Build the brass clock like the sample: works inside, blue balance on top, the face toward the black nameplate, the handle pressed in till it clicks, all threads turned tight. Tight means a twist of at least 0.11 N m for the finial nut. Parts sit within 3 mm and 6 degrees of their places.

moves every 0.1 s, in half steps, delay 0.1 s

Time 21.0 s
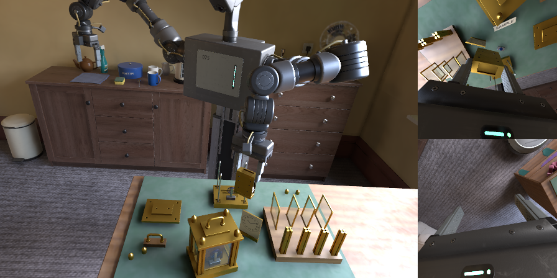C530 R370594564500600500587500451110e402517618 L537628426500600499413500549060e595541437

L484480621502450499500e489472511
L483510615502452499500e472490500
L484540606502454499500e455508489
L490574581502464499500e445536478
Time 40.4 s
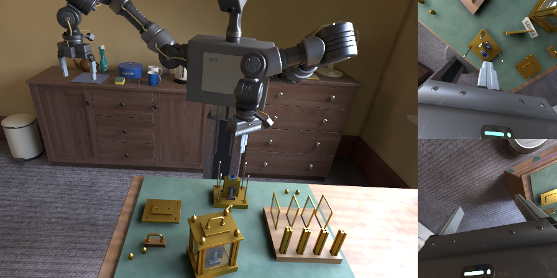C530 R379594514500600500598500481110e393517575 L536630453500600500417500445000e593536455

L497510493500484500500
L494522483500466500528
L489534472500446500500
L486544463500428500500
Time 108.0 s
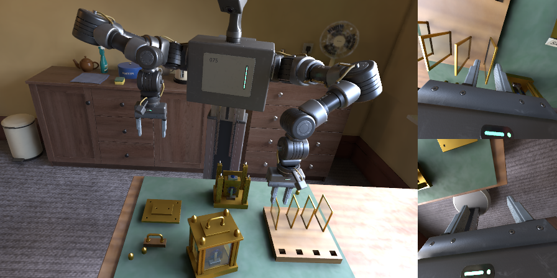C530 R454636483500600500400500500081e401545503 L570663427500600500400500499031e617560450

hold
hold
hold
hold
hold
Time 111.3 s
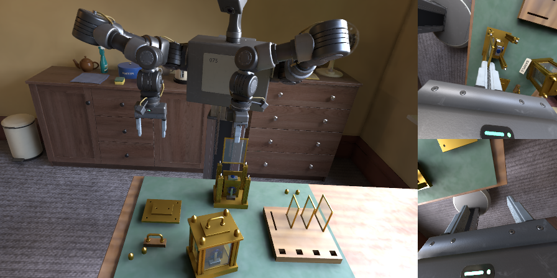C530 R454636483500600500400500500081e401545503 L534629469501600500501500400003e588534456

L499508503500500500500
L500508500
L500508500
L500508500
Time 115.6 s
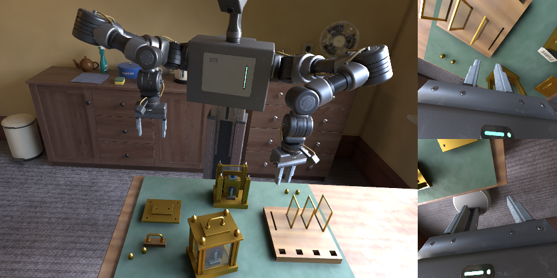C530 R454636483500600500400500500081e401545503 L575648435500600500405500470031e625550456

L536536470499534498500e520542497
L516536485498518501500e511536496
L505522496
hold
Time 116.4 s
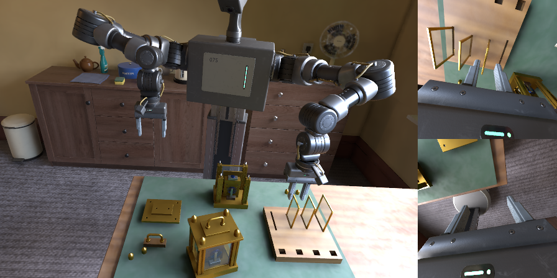C530 R454636483500600500400500500081e401545503 L584657428500600500400500499031e631560456

hold
hold
L498518501
L498538501
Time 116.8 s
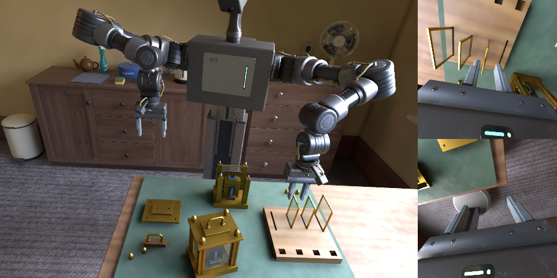C530 R454636483500600500400500499081e401545503 L584657427499600500400499499031e631560455

L501544502
L501536502499500498469
L498520501
hold
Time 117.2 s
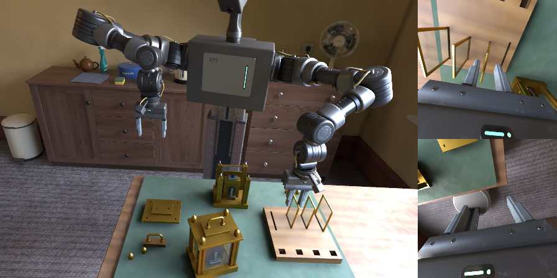C530 R454636483500600500400500499081e401545503 L584665428500600500400500499031e630565454

L501500502
hold
hold
L500500500
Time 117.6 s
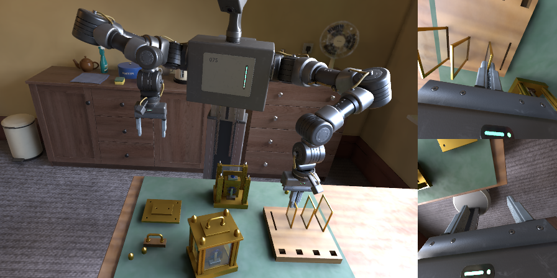C530 R454636483500600500400500499081e401545503 L584666428500600499400500498003e629565454

hold
hold
L500482500
L500462500
L500446500
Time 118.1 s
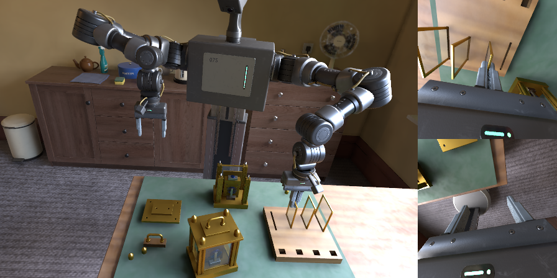C530 R454636483500600500400500500081e401545503 L584664428500600499400500499003e630563454

L499438503
L498434501e502456512
L496434501e498456511
L480426510e492452512
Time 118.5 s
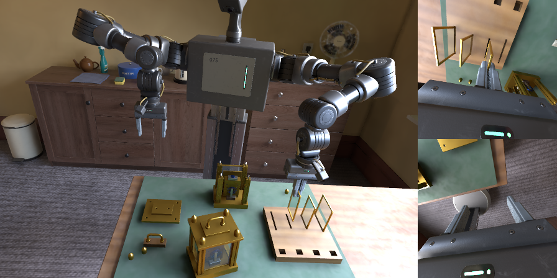C530 R454636483500600500400500500081e401545503 L584652428500600499400500498003e631557456

L461418521e479450508
L433422533e460448502
L412434544e443452496
L401450550e431460492
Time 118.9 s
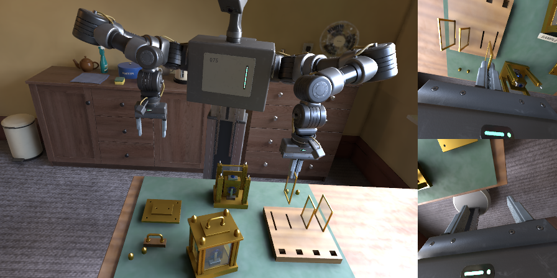C530 R454636483500600500400500499081e401545503 L573634433500600499400500498003e623543458

L393460551e421466489
L392468553e416470491
L394472554
L393476555
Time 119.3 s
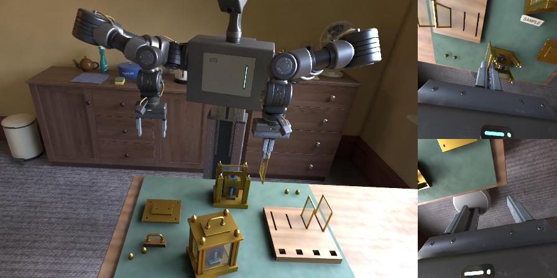C530 R454636483500600500400500500081e401545503 L550625445501600499400501498003e604536456

L390484554
L397506551
L410528544
L442542528e438522493
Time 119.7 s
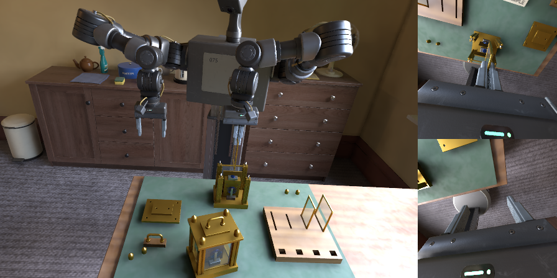C530 R453636483500600500400500500081e401545503 L529623455501600499400501498003e587535456

L477542513
L495526504
hold
L502500499
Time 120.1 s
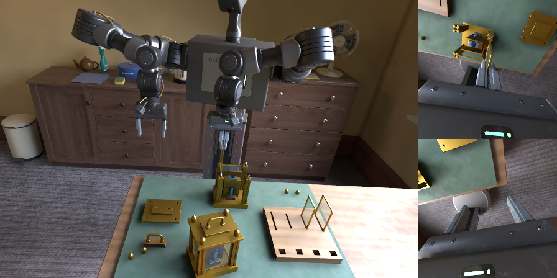C530 R453636483500600500400500499081e401545503 L521631460501600500400501498003e578540454

hold
hold
L500502500501500502500
L502504499
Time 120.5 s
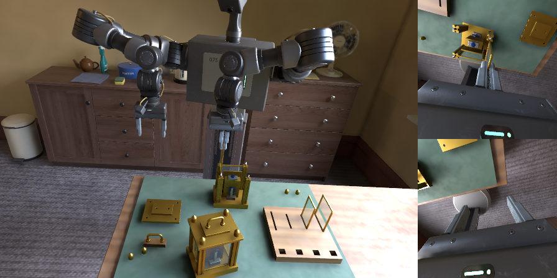C530 R453636483500600500400500499081e401545503 L521631460500600499400500499003e578540454

L502506499
L500508500
L498508501
L498508501
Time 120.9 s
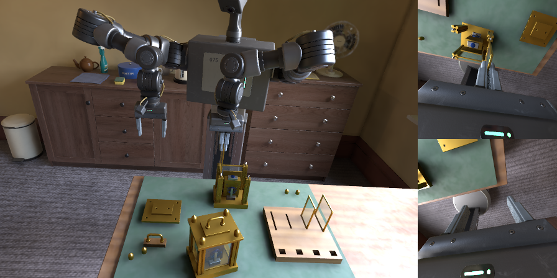C530 R454636483500600500400500500081e401545503 L521633459500600500400500499003e578542454

L501508502
L501506502
hold
L500500500
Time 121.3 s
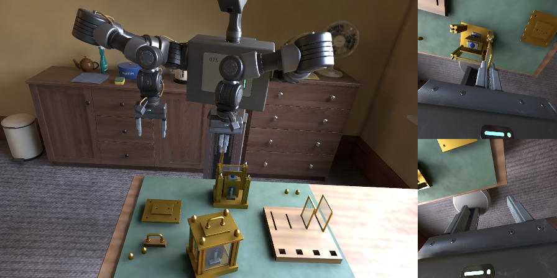C530 R454636483500600500400500500081e401545503 L521635460500600500400500498003e578543453

hold
hold
L500518500
L500538500
L500554500
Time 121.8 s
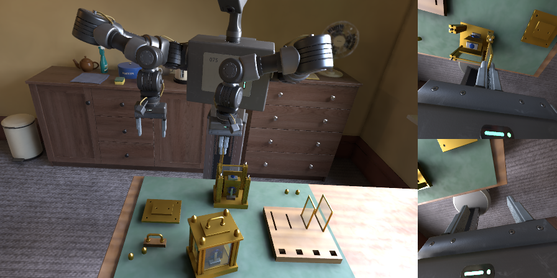C530 R454636483500600500400500500081e401545503 L521638460500600500400500499003e578544453

L500566500
L500570500
L500568500
L501560502e491538493
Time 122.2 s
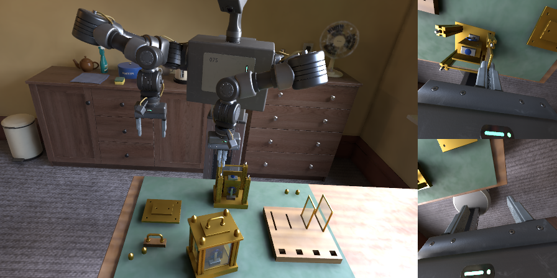C530 R454636483500600500400500500081e401545503 L521654459500600500400500498003e575557449

L501548502
L500532500
L500518500
L500508500
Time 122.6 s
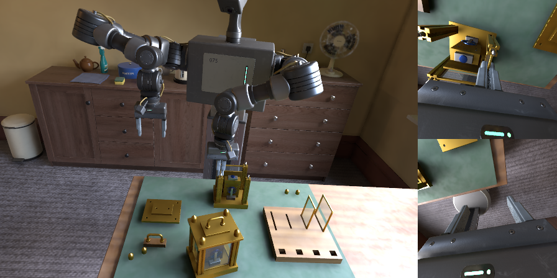C530 R454636483500600500400500499081e401545503 L521662459500600500400500498003e573563448

hold
hold
L500502500501500502511
hold
hold
